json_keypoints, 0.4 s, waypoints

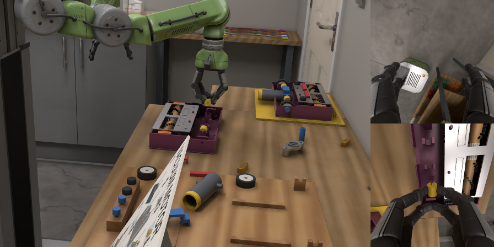R 496 89 82, -1 5 -100, -100 6 1, 12, tips 18 -14 146, 18 15 146, -18 5 143, -18 -5 143. L 90 530 84, 0 0 -100, 92 39 0, 126, tips 18 74 147, 18 -74 147, -18 -74 147, -18 74 147. Base. Camera 557 -1329 524, -9 93 -35, 99 11 4
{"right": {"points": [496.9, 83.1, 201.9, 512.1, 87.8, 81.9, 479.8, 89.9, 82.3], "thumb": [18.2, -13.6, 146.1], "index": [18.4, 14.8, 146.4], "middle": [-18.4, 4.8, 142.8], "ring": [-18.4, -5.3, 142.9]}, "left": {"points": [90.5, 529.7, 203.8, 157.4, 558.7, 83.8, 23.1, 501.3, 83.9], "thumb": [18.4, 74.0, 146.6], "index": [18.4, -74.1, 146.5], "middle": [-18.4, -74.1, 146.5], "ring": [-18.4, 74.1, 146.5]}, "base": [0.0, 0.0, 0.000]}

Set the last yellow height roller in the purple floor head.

{"right": {"points": [497.6, 86.0, 199.3, 507.8, 93.2, 79.5, 487.1, 94.1, 79.5], "thumb": [18.7, 7.5, 135.7], "index": [16.4, -19.2, 127.4], "middle": [-18.4, -17.2, 129.9], "ring": [-18.4, 15.9, 130.8]}, "left": {"points": [90.1, 528.0, 204.7, 157.4, 557.6, 85.0, 23.0, 500.2, 84.4]}, "base": [0.0, 0.1, 0.000]}
